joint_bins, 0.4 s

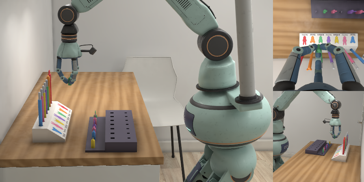R joints 4 29 91 0 52 -64, 525 -38 169, 0 0 -100, 51 86 0, 7, tips 0 -11 146, 11 6 146, -10 5 146. Torso joints 276. Base. Camera 414 1594 558, -9 -96 -26, -100 9 2

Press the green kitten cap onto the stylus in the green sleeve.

124 155 49 127 180 133 0 128 128 128 128 128 128 128 128 128 128 128 128 128
